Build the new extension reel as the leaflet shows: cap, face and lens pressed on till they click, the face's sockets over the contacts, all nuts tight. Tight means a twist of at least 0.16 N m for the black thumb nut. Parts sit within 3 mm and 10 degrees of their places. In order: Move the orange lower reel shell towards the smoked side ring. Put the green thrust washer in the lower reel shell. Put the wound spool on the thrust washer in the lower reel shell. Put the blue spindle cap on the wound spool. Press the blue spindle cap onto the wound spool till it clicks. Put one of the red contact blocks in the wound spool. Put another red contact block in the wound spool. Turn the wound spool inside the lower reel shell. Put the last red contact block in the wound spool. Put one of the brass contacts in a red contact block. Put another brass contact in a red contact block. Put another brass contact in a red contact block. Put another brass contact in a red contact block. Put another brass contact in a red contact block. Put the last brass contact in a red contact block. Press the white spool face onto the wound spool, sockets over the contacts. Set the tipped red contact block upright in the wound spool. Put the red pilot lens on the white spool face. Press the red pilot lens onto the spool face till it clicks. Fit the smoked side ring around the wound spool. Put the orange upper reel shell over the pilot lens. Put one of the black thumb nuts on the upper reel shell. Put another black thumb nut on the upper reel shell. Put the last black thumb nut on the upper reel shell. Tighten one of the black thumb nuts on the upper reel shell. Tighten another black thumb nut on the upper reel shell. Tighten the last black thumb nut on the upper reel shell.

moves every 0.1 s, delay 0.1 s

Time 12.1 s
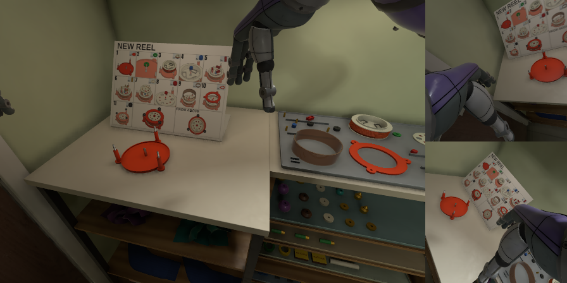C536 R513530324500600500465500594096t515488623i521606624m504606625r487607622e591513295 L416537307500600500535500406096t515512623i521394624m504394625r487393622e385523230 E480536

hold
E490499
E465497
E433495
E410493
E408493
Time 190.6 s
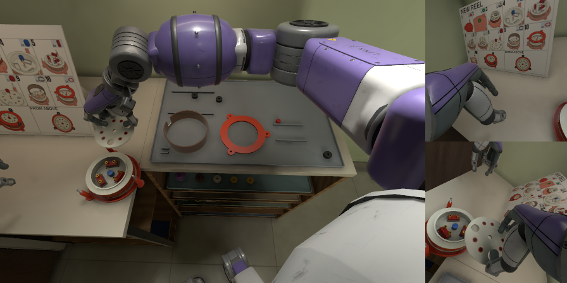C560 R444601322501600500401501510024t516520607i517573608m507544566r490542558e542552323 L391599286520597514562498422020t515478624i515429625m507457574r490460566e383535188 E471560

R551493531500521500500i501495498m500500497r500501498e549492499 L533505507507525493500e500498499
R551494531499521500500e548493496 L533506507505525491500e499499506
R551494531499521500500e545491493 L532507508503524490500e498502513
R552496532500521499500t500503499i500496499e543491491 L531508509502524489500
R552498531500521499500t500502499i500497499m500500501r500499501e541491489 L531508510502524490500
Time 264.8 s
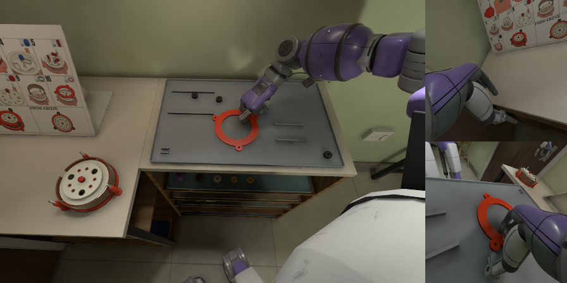C560 R532631347500600501416500446029t516516607i516577608m506544574r490540566e586547311 L357598256500600500564500423022t515479624i515428625m506457574r490460566e389525168 E471560

Ri500495500
Rt501504500i501495500
Ri501495500
Ri500499500
Rt500499500i500498499
Rt500501499i501496498m500500498r500500498
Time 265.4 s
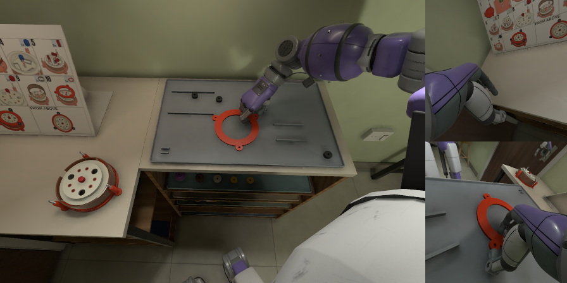C560 R532631347500600501416500446021t517521607i517571608m506544574r490540566e586547311 L357598256500600500564500423022t515479624i515428625m506457574r490460566e389525168 E471560

Rt500503499i501494498m500500497r500500497
Rt500504499m500500497
Rt500504499m500500498r500500498
R500499500t500505499i500494499m500500498r500501498
R500497500i501493498m500500498r500501498
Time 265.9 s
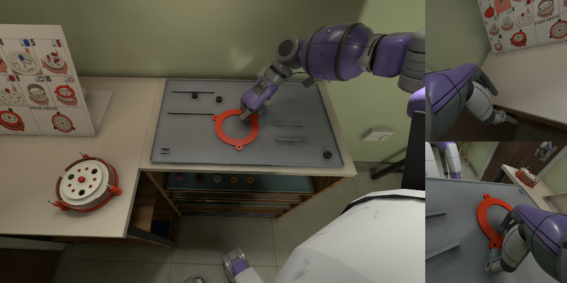C560 R532630347500600501416500446020t517522607i517570608m506544570r490541562e586546311 L357598256500600500564500423022t515479624i515428625m506457574r490460566e389525168 E471560

R500494500t500506498i501492497m500500498r500501498
R497482498t501507498i502491497m500500498r500500498
R492462496t501508497i502490496m500500498
R480457489500503500500
R466471478500509500500t499510497i501489496m500500498r500501499
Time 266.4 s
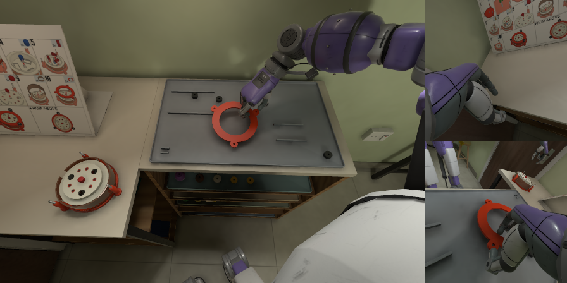C560 R528618345500600501415501447020t518522607i517569608m506544567r490541560e590541310 L357598256500600500564500423022t515479624i515428625m506457574r490460566e389525168 E471560

R454487470499512500500
R449493468499513500500t499511497i502488495m500501498r500501498e495499504
R447493468499512501500e491500507
R447493468500512501500t501512496i503486494
R447493467500512501500
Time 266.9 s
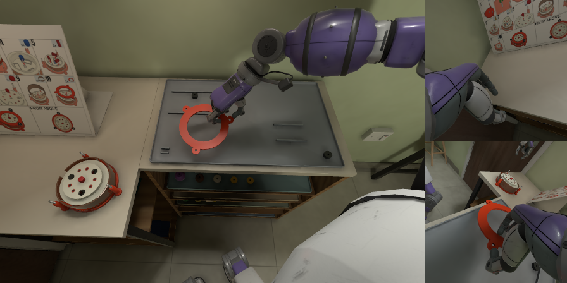C560 R503613329501600501406501467020t517522607i517569609m506545565r490543558e588541312 L357598256500600500564500423022t515479624i515428625m506457574r490460566e389526168 E471560

R447493467500512501500t501513495i503486493m500500499r500500499
R447494467500513501500
R446496466499513501500
R448498467499512501500t501510497i501491497m500500499r500501499
R447499467500512500500e454521511
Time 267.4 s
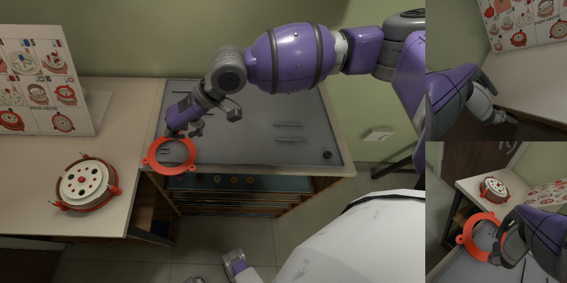C560 R476611313500600500401500487000t518535602i520555602m506545564r490543556e572548319 L357598256500600500564500423022t515479624i515428625m506457574r490460566e389525168 E471560

R456500473500511500500t500494504i499502506m500499511r500497510e459518507
R477500487t499496504i499501505r500497510
Rt499499503i499499503
Rt500503501i500496501
R501500500t500504500i500496500
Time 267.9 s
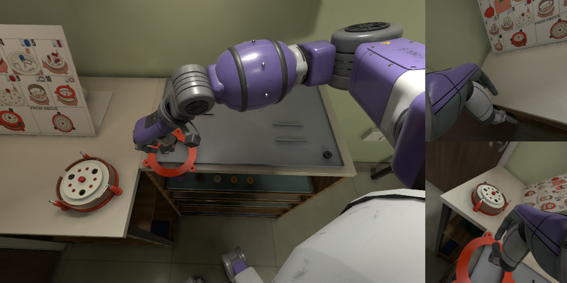C560 R464611306500600500400500497000t517535607i519554608m506544574r490540566e561552320 L357598256500600500564500423022t515479624i515428625m506457574r490460566e389526168 E471560

Rt500505500
R500500502500503500500t500498500i499507500 L502501503501503500500
R502499506500512500500t500491501i498514500 L509504513503513500500
R503498510500521500500t500486500i498518499 L515508522504523501500
R504498512500526500500t499484500i498517499 L519510527505528501500
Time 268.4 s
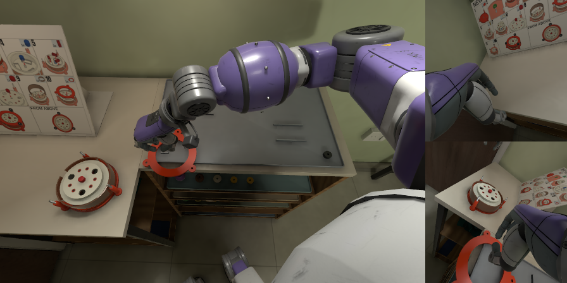C560 R465610308500600500401500512011t517529607i517565608m506544574r490540566e562554319 L360600261500600503550503413022t515479624i515428625m506457574r490460566e388526170 E471560

R504500513500526500500t498487500i499513500 L518510527505528500500
R504500513500527500500 L519511528505527500500
R504500513501527500500 L518513529506528500500
R504500513501527500500t500498500e493510497 L518516527506528501500
R503501512500526500500e491509498 L516517526506528501500
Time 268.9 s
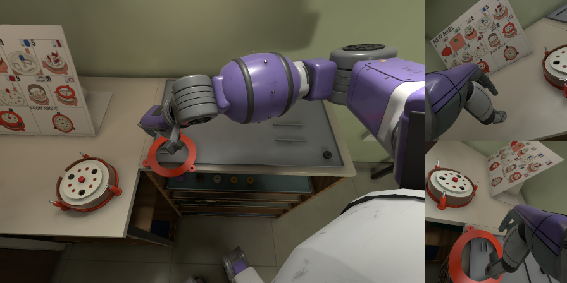C560 R467610314500600500417500556030t516516607i516578608m506544574r490540566e562560317 L370606275503599511504511401022t515479624i515428625m506457574r490460566e384531180 E471560

R503501512500527500500i499500500e489510497 L518519527505528501500
R504501513500527499500e487511496 L518520528505528500500
R504502513501526499500e486511497 L518521528506528500500
R503502513501526500500e484511497 L516519524506525500500
R503502512500526500500e483510497 L510511514503514501500
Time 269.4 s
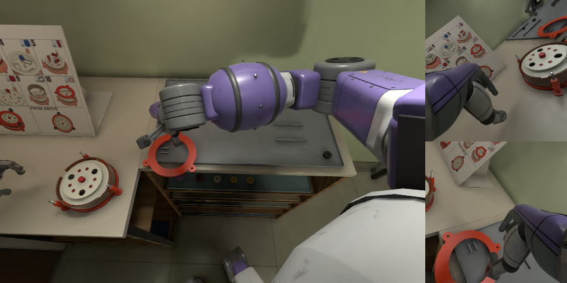C560 R469611321500600500452500588031t516515607i516578608m506544574r490540566e556565315 L379616289510598518458520412022t515479624i515428625m506457574r490460566e383543198 E471560

R504502512500526500500e482509496 L503503505501505501500
R504502512501527499500e481510496
R504503511501526499500e481510495
R503503510500527499500e479510495
R502506509500524500500e482509494
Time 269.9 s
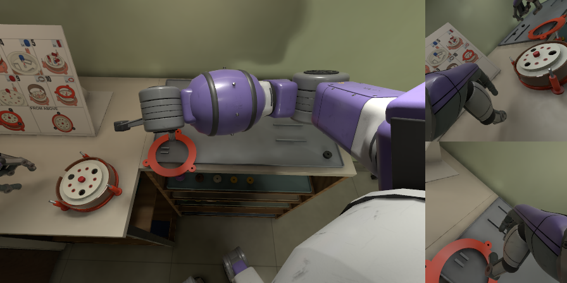C560 R471612327500600500497500600031t516515607i516578608m506544574r490540566e547570313 L380617290510598518453521414022t515479624i515428625m506457574r490460566e384544200 E471560

R502515507500516500500e489509494
R502521506501508500500e497507494
R502516503
hold
hold
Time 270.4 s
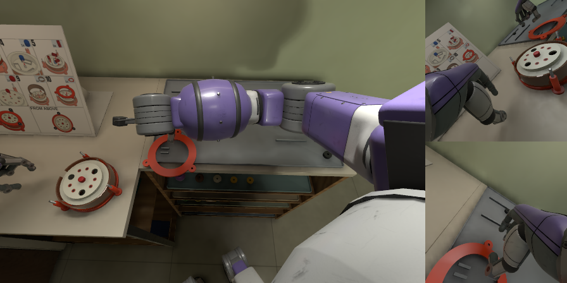C560 R472619329500600500513500599031t516515607i516578608m506544574r490540566e544573311 L379617290510598518454521414022t515479624i515428625m506457574r490460566e383544200 E471560

hold
R500510500
R500519499
R500522498
R500517499500500500500
R500514500
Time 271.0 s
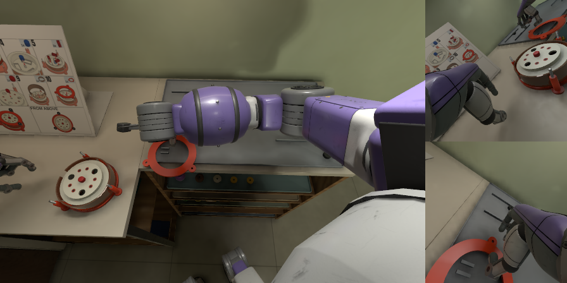C560 R472625329500600500513500599031t516515607i516578608m506544574r490540566e544576309 L379617290510598518454521414022t515479624i515428625m506457574r490460566e383544200 E471560

R500512500
R500507500
hold
hold
hold
Rt501505499i501495500
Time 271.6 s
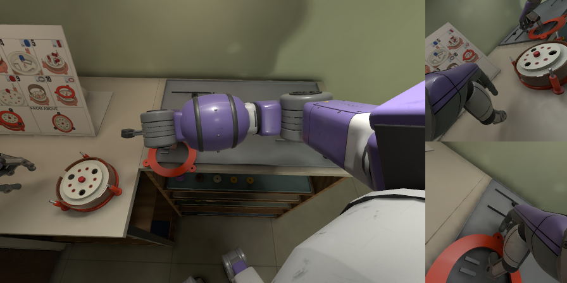C560 R472629329500600500513500599031t516515607i516578608m506544574r490540566e544577308 L379617290510598518454521414022t515479624i515428625m506457574r490460566e383544200 E471560

hold
Ri501495500
Rt500504500i500495500
Rt500503500i500495500
Ri500495500
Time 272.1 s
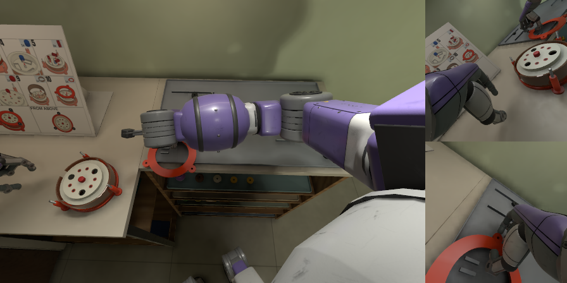C560 R472629329500600500513500599020t516522606i517570608m506544574r490540566e544577308 L379617290510598518454521414022t515479624i515428625m506457574r490460566e383544200 E471560

Rt501502500i501495500
Rt500502499i501496498m500500499r500500499
Rt500507498i501492496m500500497r500500497
Rt500511496i502488493
Rm500500497r500500497
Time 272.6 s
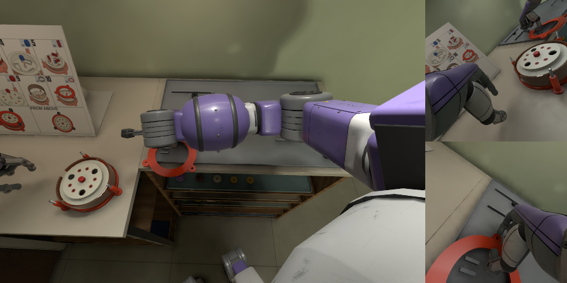C560 R472629329500600500513500599020t517522607i517569608m506544572r490540563e544577308 L379617290510598518454521414022t515479624i515428625m506457574r490460566e383544200 E471560

Rt501513496i503485494m500500497r500500497
Rm500500497
R500499500m500500497r500500497
R500497500
R500494500t501513495m500500497r500501497
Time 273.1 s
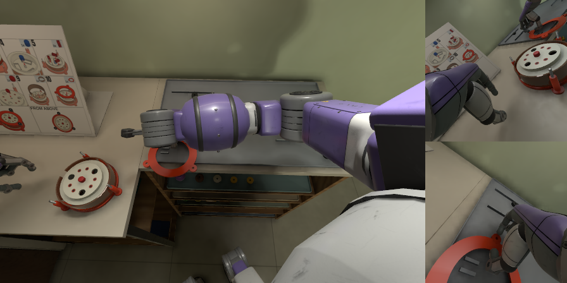C560 R472629329500600500513500599020t516522608i518569609m506544567r490540559e544577308 L379617290510598518454521414022t515479624i515428625m506457574r490460566e384544200 E471560

R499489501
R498483501m500500497r500501498
R495479501e494492507
R492481501
R482483502500498500500m500501498r500501499
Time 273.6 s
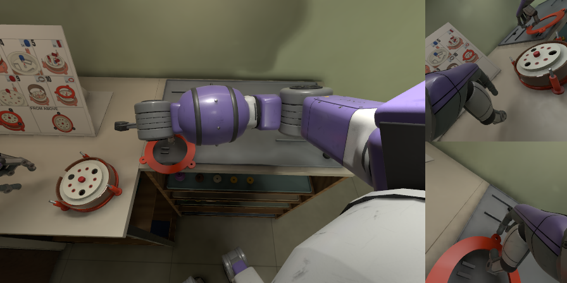C560 R470620329500600500513500599020t516522608i518569609m506544564r490542557e542574310 L379617290510598518454521414022t515479624i515428625m506457574r490460566e383544200 E471560

R470486502499494500500
R459487502499492500500
R455489503500491500500
R454489503500491500500e462488501
R455490502500491500500e463486500
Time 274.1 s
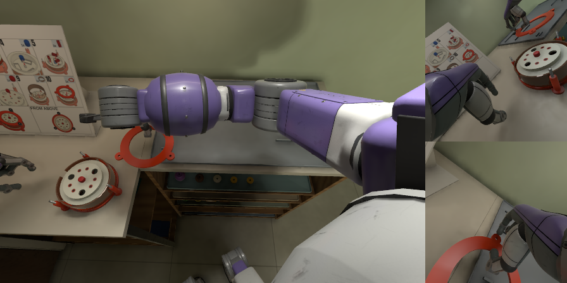C560 R450614331500600499500501600020t516522608i518569609m506545562r490543556e526570311 L379617290510598518454521414022t515479624i515428625m506457574r490460566e384544200 E471560

R456491498500492500500
R458493491500491501500
R463495483500491501500
R468498477501492501500
R470499472501492500500
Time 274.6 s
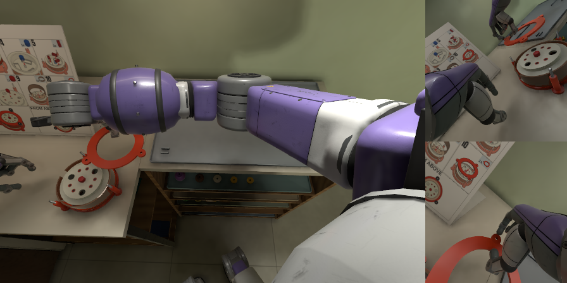C560 R430611325500600500485500599020t516522608i518569609m506545562r490543556e510566307 L379617290510598518454521414022t515479624i515428625m506457574r490460566e383544200 E471560

R472500472500492500500e477497488
R471500471500492501500e477492490
R472500471500493501500e477486492
R475501473500493500500e478483494
R481503480499495500500e482485496
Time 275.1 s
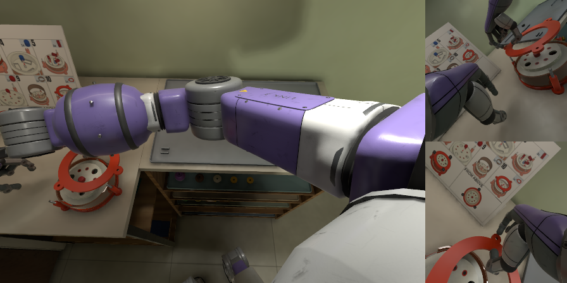C560 R416611310500600500472500596020t516522608i518569609m506545562r490543556e498561301 L379617290510598518454521414022t515479624i515428625m506457574r490460566e384544200 E471560

R487506486t502514494e487488496
R491508490e490493495 L500499500
R494507493
R497505496
hold
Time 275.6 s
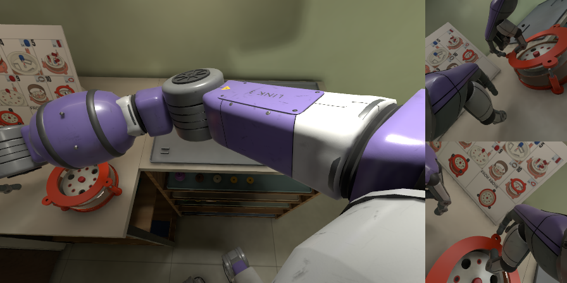C560 R412614305500600500470501595020t517522608i518569609m506545562r490543556e493558299 L380617290510598518454521414022t515479624i515428625m506457574r490460566e384544200 E471560

R500500500
hold
hold
R500500500502501500500
R500500501504503499500
R500501501504503499500
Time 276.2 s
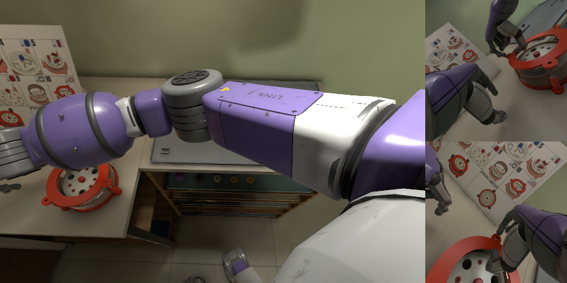C560 R411614305500600502471498596020t517522608i518569609m506545562r490543556e492558298 L379617290510598518454521414022t515479624i515428625m506457574r490460566e383544200 E471560

hold
R501501500
hold
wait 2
R499501500
R499501500499500500500
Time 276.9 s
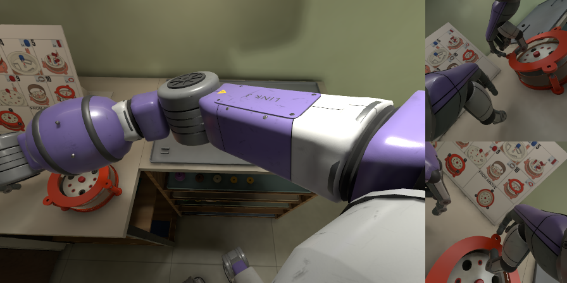C560 R412615306501600504473496596020t517522608i518569609m506545562r490543556e492559298 L380617290510598518454521414022t515479624i515428625m506457574r490460566e383544200 E471560

R500502500
R500502500
R500502500
R500502500
hold
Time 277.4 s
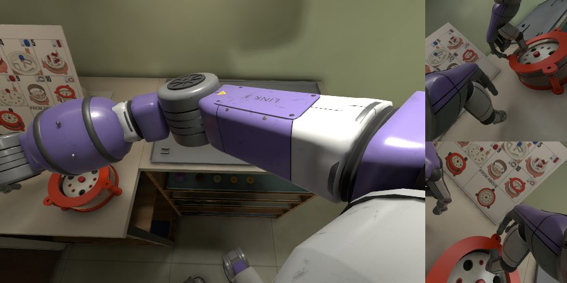C560 R412616306501600503473497596020t517522608i518569609m506545562r490543556e492559297 L379617290510598518454521414022t515479624i515428625m506457574r490460566e383544200 E471560

hold
hold
R500502500
R500504500
R500505500
R500505500
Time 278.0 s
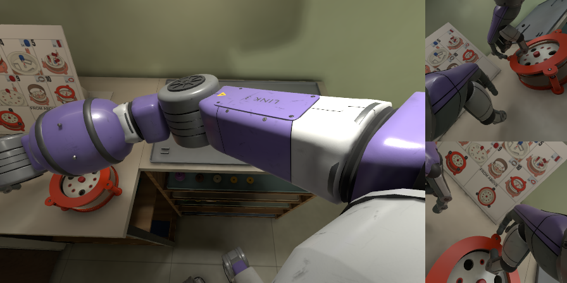C560 R412617306501600503473497596020t517522608i518569609m506545562r490543556e492560297 L379617290510598518454521414022t515479624i515428625m506457574r490460566e383544200 E471560

R500504499
R500503499t503514494
R500502500
hold
hold
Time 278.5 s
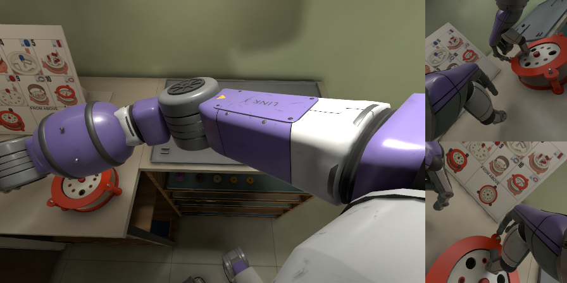C560 R412619306501600503473497596020t517522608i518569609m506545562r490543556e492560296 L379617290510598518454521414022t515479624i515428625m506457574r490460566e383544200 E471560

hold
Rt501507497i500493497
Rt499500500i500499500
Rt500499500i500501500
Rt500498500i501502500
Rt500497500i500503500
Rt499493500i499508499m500499505r500498504
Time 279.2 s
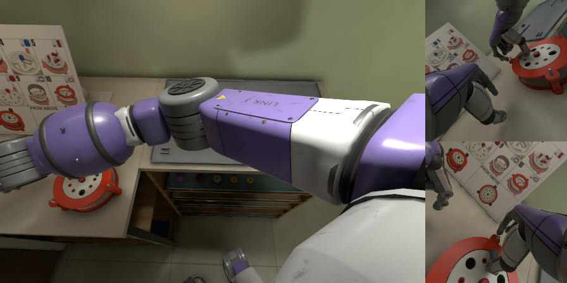C560 R412619306501600503473497596022t517520608i518570609m506545562r490543556e492560296 L379617290510598518454521414022t515479624i515428625m506457574r490460566e383544200 E471560

Rt499496500i498507499m500498507r500497506
Rt499499499m500499509r500498506
Rm500500506r500500506
Rm500500504
R500497500m500500502r500500503
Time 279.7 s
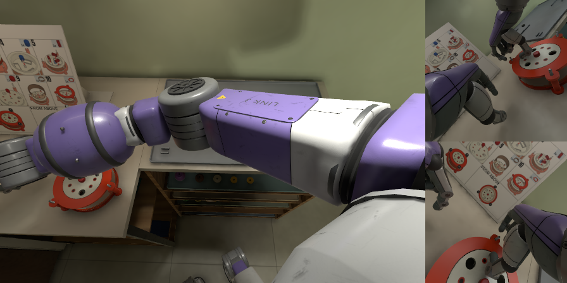C560 R412619306501600503473497596029t516516607i516578608m506543572r490540564e492560296 L379617290510598518454521414022t515479624i515428625m506457574r490460566e383544200 E471560

R500491500
R500481500
R500470500m500500501
R500472500e498486508
R500485500
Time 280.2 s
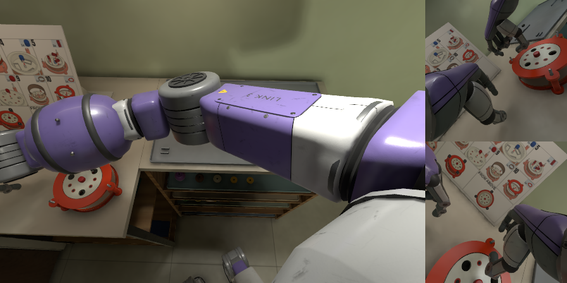C560 R412610306501600503473497596029t516517607i516578608m506543574r490540566e492556299 L379617290510598518454521414022t515479624i515428625m506457574r490460566e383544200 E471560

hold
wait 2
Rt500499501i499501502
Rt502495508i499506510
Rt504487515i499517516
Rt499478514i500521512
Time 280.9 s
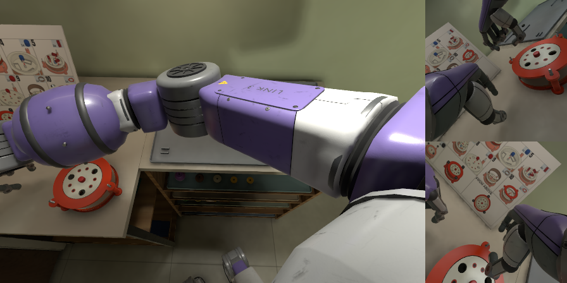C560 R412608306501600503473497596035t517513612i515583616m506543574r490540566e492556299 L380617290510598518454521414022t515479624i515428625m506457574r490460566e383544200 E471560

Rt499478507i501515505
Rt498486502i501509500
Rt498494500
Rt498498500
Ri500501500
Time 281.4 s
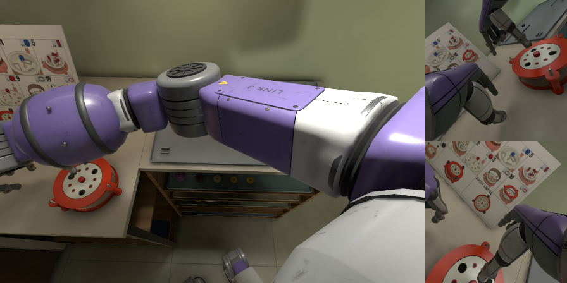C560 R412608306501600503473497596071t515488623i515605624m506543574r490540566e492556299 L379617290510598518454521414022t515479624i515428625m506457574r490460566e383544200 E471560

hold
R503500503500499500500t500504501i500493501 L500497499
R518498517500493500500t500510502i500488502 L498478496500499500500
R535497534500486500500t500514501i500488500 L495459492499496500500
R546497544500482501500t500512501i500495499e563495546 L491462487498488501500
R548498545500480501500t500506499i500497498e567491540 L490480482496479501500
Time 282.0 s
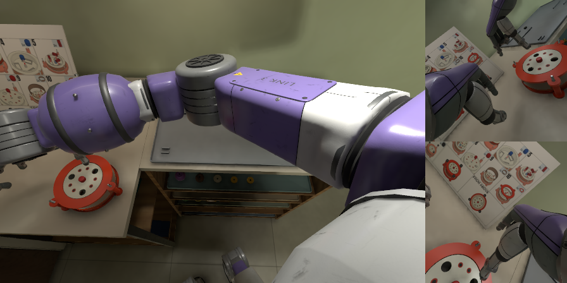C560 R421607315501600504461497592051t515500626i515590627m506543574r490540566e507555312 L378606288509598518457520412022t515479624i515428625m506457574r490460566e383537193 E471560

R548498545500480500500t500505499i500494499e569489533 L486490477495474500500
R548498546500480500500t500509500i500489500e569488525 L483491474495472500500
R547500544499481501500t500510500i500488500e565487518 L484492474495473501500
R548500546499480501500t500509500i500488500e564485512 L483492473496472501500
R547503544499480501500t500508500i500495500e556485506 L483493474496473499500
